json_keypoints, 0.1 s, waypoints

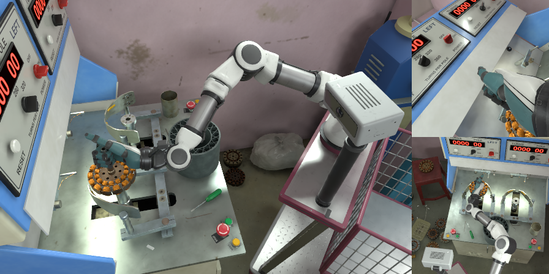R 781 620 287, 18 98 12, 98 -19 10, 0, tips 55 100 78, 23 44 56, 5 44 51, -13 42 48. Camera 283 829 877, 38 -57 -73, -83 -56 0
{"arm": {"points": [759.8, 502.8, 272.4, 771.5, 621.9, 286.1, 791.0, 618.0, 288.1], "thumb": [54.7, 99.7, 78.1], "index": [23.0, 44.0, 55.5], "middle": [5.3, 43.7, 51.5], "ring": [-12.8, 42.2, 47.8]}}

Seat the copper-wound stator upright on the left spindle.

{"arm": {"points": [759.1, 501.7, 262.2, 770.6, 621.0, 273.3, 790.2, 617.2, 275.4], "thumb": [55.3, 100.0, 78.1], "index": [22.9, 46.3, 55.6], "middle": [5.2, 47.7, 52.3], "ring": [-13.0, 44.5, 45.7]}}
